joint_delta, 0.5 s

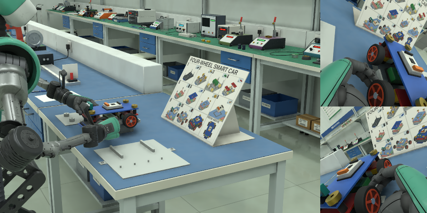R joints -9 57 -20 127 123 -8 -14, 399 -77 58, 7 94 -33, 98 -1 18, 50, tips 15 15 124, 25 80 125, 7 80 125, -10 41 57, -21 40 52. L joints 28 81 -55 128 152 -4 -8, 401 108 59, -6 -94 -34, -99 0 17, 51, tips 15 -12 124, 24 -78 126, 6 -77 126, -11 -43 56, -22 -42 50. Torso joints 214. Base. Camera -134 -1623 583, 43 86 -27, 89 -45 -1

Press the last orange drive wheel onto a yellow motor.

R506504492502497508504497t499499500m500500500r500500499l500500500 L458488536500512509485485t501478496i498511498m500510498r500500500l500500500 B500500500
